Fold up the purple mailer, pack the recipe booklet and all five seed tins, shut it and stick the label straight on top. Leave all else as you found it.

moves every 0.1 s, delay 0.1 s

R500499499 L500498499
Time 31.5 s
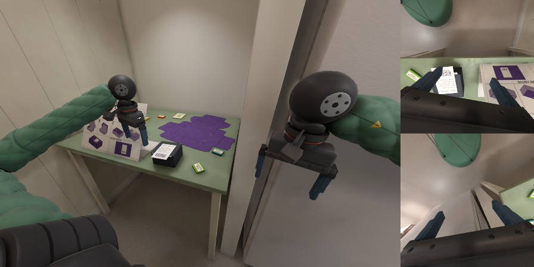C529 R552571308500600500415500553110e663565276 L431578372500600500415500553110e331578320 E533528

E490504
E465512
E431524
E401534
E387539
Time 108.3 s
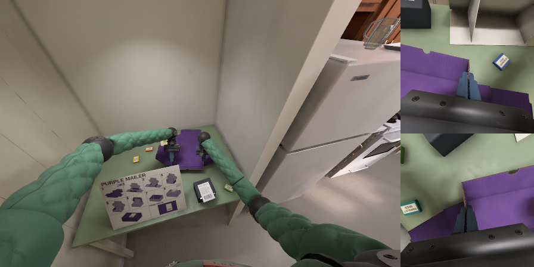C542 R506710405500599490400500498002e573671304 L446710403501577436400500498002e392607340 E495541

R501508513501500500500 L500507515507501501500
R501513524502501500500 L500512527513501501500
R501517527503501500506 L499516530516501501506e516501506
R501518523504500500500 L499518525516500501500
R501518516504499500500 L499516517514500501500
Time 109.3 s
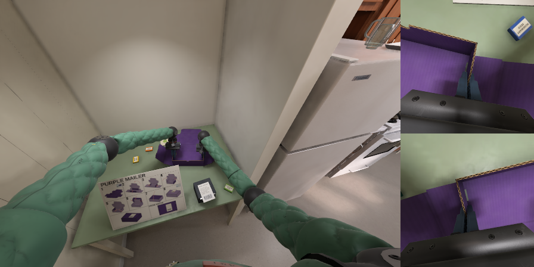C542 R506720421500600494400500500003e567665312 L445720420500592461400500499003e396608340 E495541

L500502498
R501503497
R501498499500500500500 L500498498500500500500
hold
R500498499
L501498498
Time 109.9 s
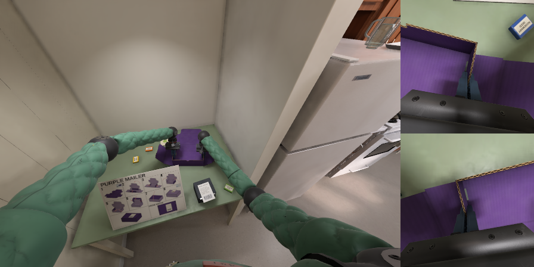C542 R506720420500600494400500500003e567665311 L445721419500592461400500499003e396607340 E495541

R501498499500500500540 L501498498500500500540
R501498499500500500540 L501498498500500500540
R501499499500500500538 L500498499500500500540
R500499499 L500498499500500500535
hold
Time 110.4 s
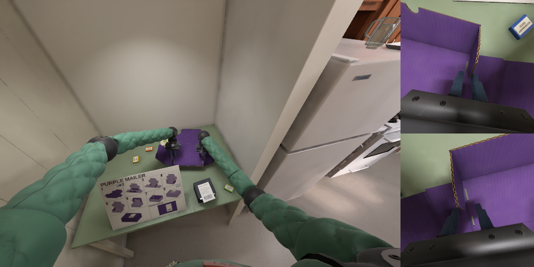C542 R506720420500600495400500500043e567665311 L445720419501592462400500499041e395607340 E495541

hold
hold
hold
R501498500 L501499500
R502497515501499500500 L500498516506501500500
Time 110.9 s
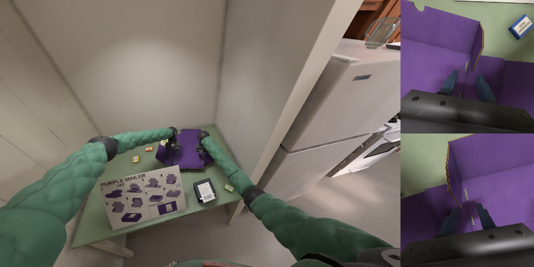C542 R506720420500600494400500500044e567665311 L445720419501592462400500499044e396607340 E495541

R504497535 L498496536512501500500
R505494547502500500500 L498493548515501501500
R504492549 L498492551515501501500e541501512
R504491546502501501500 L498490548514501500500e543501512
R504490542 L498489544514500500500e544503510
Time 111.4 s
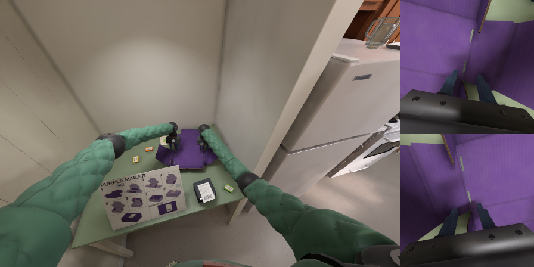C542 R507718443500600497400500500044e559651328 L444718443500599484400500500044e406605343 E495541

R504490536502501500500 L498490536512500500500
R503491528 L498491528510500501500
R502494515 L499493516507500501500
R502496505
R501498499501500500500
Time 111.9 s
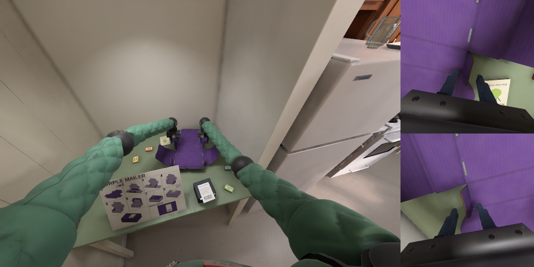C542 R509716456500600498400500501044e553639338 L443716456500600498400500500044e412605345 E495541

L501497497
hold
hold
hold
R500498498500500500460 L500497497500501500460
R500498498500500500460 L500497497500501500460
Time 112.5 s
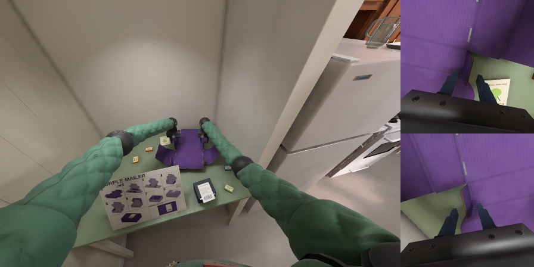C542 R509716456500600498400500501044e553639338 L443716456500600498400500500044e412605345 E495541

R501498498500500500464 L501496497500500500460
L501496498500500500460
L500496498500500500480
L499498497
R503498498503500499500 L496499497503499502500
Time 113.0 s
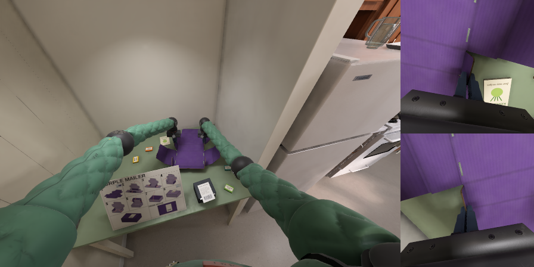C542 R508716456499600499400499501002e552639338 L444715457501600498400501501006e412605345 E495541

R502495496508500499500 L497497496509500502500
R501494494513500498500 L497496494513500502500
R500493491517500498500 L498495491516499503500e473493494
R499492490519500498500 L498495489518499503500e473491494
R500494489519500498500 L498495489518499502500e477492494
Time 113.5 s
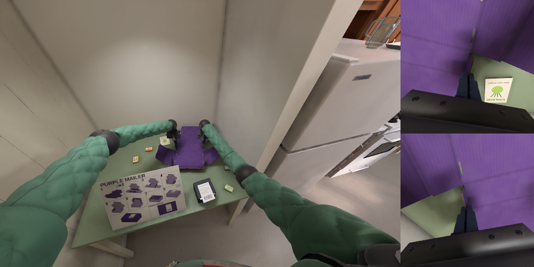C542 R507713454498598518400498500002e563653326 L446712454502598519400502501002e391598341 E495541

R500494488519500498500 L499496488518499502500e481497493
R501496488520500498500 L500497488519500502500e483500492
R501496487520500499500 L500497487518500501500
R501496487520500499500 L499498486518499500500
R501497487520500499500 L499499485518499500500
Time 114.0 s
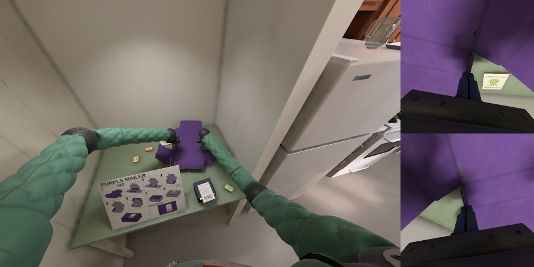C542 R506711448500587550400499500002e573666310 L446710449501586551400500501002e376596335 E495541

R502499487520500499500e513514476 L499501485518500500500
R501501487519500499500 L499503486518500500500
R501502491513500500500 L500504490512499500500e499523489
R502502496505500500500 Le507509500
hold
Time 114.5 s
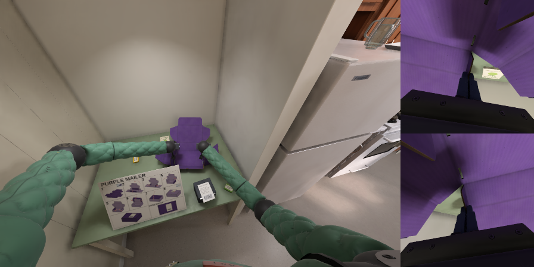C542 R506710444500569572400499500002e579672300 L446710444501568573400500501002e369606328 E495541

hold
hold
R501506488494501499506 L499508488492500501506
R500511476487501499500 L499512477485501501500
R500516472482501500500 L499518472481500500500
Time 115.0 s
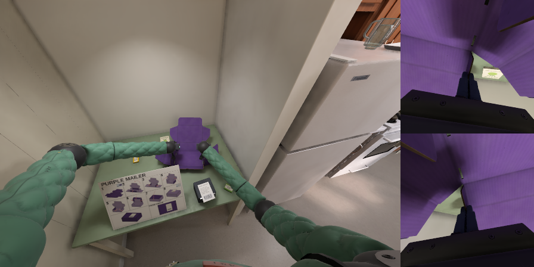C542 R506711442500573569400499501002e579672299 L446710442501572569400500501002e368603329 E495541

R501520474480500500506 L499520473481500500506
R501521479481500500500 L499520479481500501500e515488515
R501520483483500500500 L499519483483500501500e517491515
R502518487485500500500 L500516487486499501500e517496512
R502517490487500500500 L500515489488499500500
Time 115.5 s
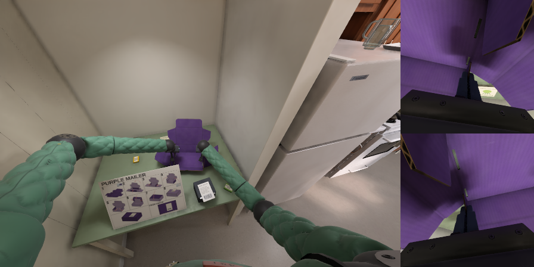C542 R506718430500590545400500501003e577672301 L445718431501590544400500502003e371596334 E495541

R502512493 L499510493492500500500
R501507496496500500500 L500505497496500500500
hold
L500501499
R501498499500500500500
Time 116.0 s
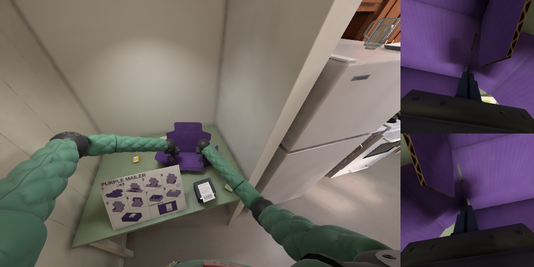C542 R506720428500592539400500501003e576672301 L445721429501592538400500502003e373596334 E495541

hold
hold
hold
hold
R501498499500500500540 L500501497497500501490
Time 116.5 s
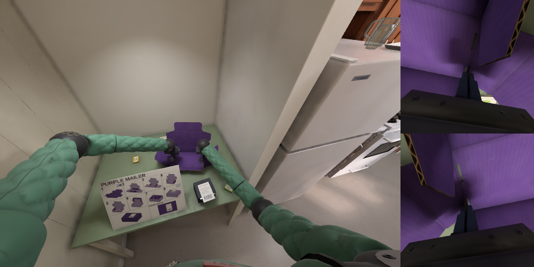C542 R506720428500592539400500501003e576672301 L445721429501593538400500502003e372596333 E495541

R501498498500499500540 L500502495494500501500
R501495496498493497540 L500502493492500501500
R501491495497486494540 L500503491491500500500
R502487495497483493540 L500503491490500500500
R502486494497482493533 L500504492491500501500
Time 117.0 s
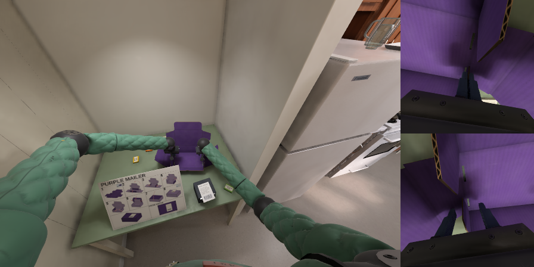C542 R506717426501594535402507483074e580669304 L445721427501596528400500502003e374595335 E495541

R500485493497482494500 L501504493493500501500
R501485493497482494500
R501486492497481494500
R501486491497481494500
R501488490497482495500
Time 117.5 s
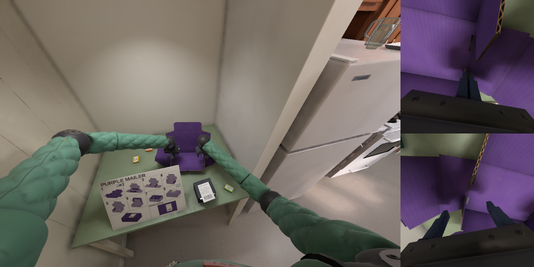C542 R506710422501595530415516450086e588665308 L445721426501597524400500502002e374595335 E495541

R501489489497482495500
R502490487497482495500
R501491486496481495500
R502492486496481495500
R502492486497482495500
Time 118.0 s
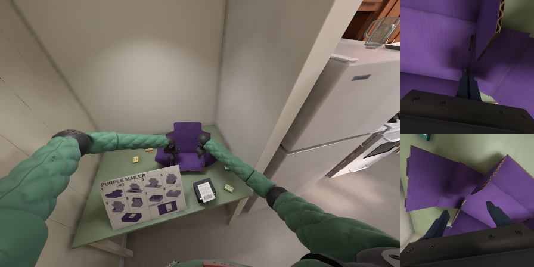C542 R506705415500597524441520421086e595660312 L445721426501597524400500502002e374595335 E495541

R501492485497481496500
R501493485497481496500
R501492486497481496500
R502492485497481496500
R502493485497481496500
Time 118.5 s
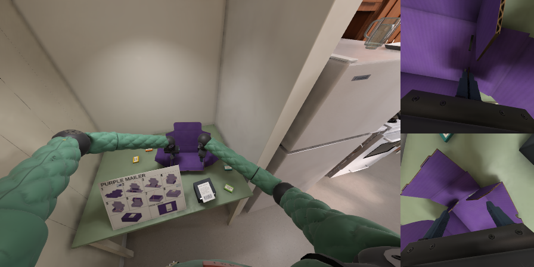C542 R507702408500598520471519406086e602656314 L445721426501597524400500502002e374595335 E495541

R501497485497482497500
R501508488497484497500
R501517491498486498500
R501512501499492499500
R501501512
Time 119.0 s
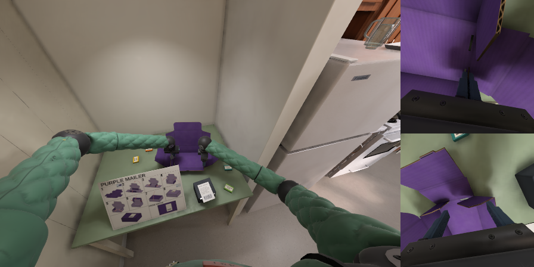C542 R507707404500599516498516401086e606653315 L445721426501597524400500502002e374595335 E495541

R500495519
R500496521499500500500
R500500521497500500500
R500503521496500500500
R500506520494500500500
